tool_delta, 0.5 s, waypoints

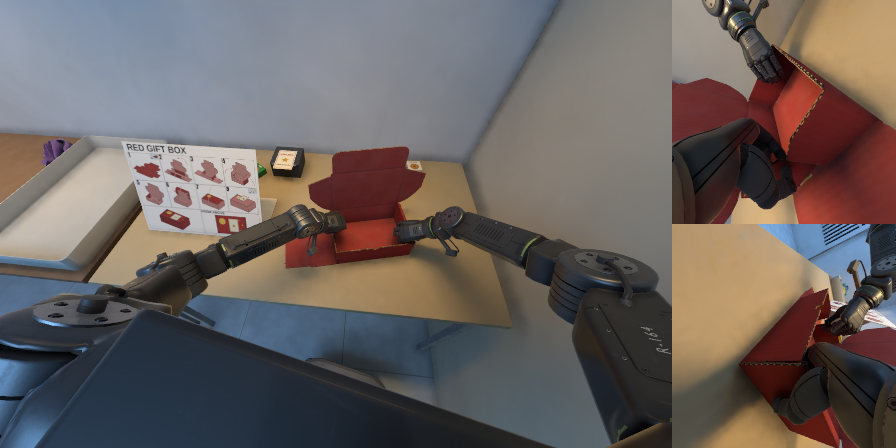R 229 658 418, 6 88 47, -99 10 -7, 10, tips 9 26 103, 17 48 104, 2 49 105, -10 50 101, -23 48 92. L -4 648 436, -6 93 37, -96 5 -28, 0, tips 13 -30 91, 16 -41 92, 6 -38 52, -9 -36 47, -18 -35 43. Base. Head 16 54. Camera 1472, 0 81 58, 100 0 0

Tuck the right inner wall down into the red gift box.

R463491468488526500517t503493501i500510501m501510500r500509501l500513500 L500500500500500500500t504481488i505518483m500500501r500500500l501501501 B500500500
